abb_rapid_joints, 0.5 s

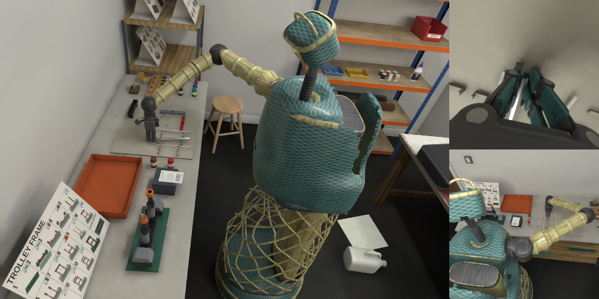R joints 91 56 63 96 88 64 35, 741 -383 31, 0 0 -100, 10 -100 0, 13. Torso joints 717. Base. Camera 399 1040 1223, -5 -75 -65, -99 -2 10
MoveAbsJ [91.2,56.0,62.9,96.1,87.6,63.9,35.1], vmax, fine, tool0;
g_MoveTo 12.8;
Set_torso [716.7];
Set_base [0.0,0.0,0.0];

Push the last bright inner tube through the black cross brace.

MoveAbsJ [96.8,58.8,65.7,103.2,86.6,68.3,38.6], vmax, fine, tool0;
g_MoveTo 6.2;
Set_torso [719.3];
